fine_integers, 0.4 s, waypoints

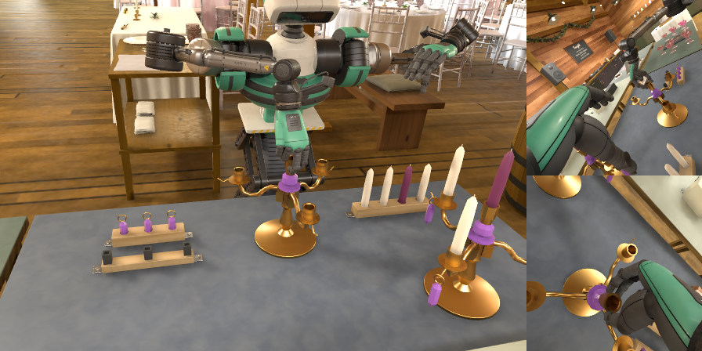R 499 -115 242, -38 -1 -92, 92 7 -38, 26, tips 11 25 124, 25 65 125, 5 67 124, -10 43 56, -22 42 51. L 381 262 393, 25 -44 -87, -43 75 -50, 96, tips 15 12 123, 21 -106 124, 4 -106 125, -13 -107 122, -28 -104 102. Base. Camera 1387 -409 716, -85 21 -49, 22 97 4
49891,-11485,24214,-19248,-20770,3906,2574,1090,2517,12405,2484,6502,12486,534,6679,12446,-983,4298,5581,-2182,4181,5067,38133,26218,39279,-7553,28149,-7587,9600,1511,1201,12308,2106,-10568,12422,399,-10623,12529,-1252,-10688,12155,-2812,-10441,10220,0,0,0

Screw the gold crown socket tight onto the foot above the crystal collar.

49965,-11375,24181,-19326,-20652,4008,2801,1140,2396,12412,2455,6659,12506,537,6843,12490,-1003,4245,5599,-2133,4153,5083,38181,26278,39238,-7560,28155,-7593,9600,1511,1201,12309,2106,-10568,12422,399,-10623,12529,-1252,-10688,12155,-2813,-10441,10220,7,-3,-1
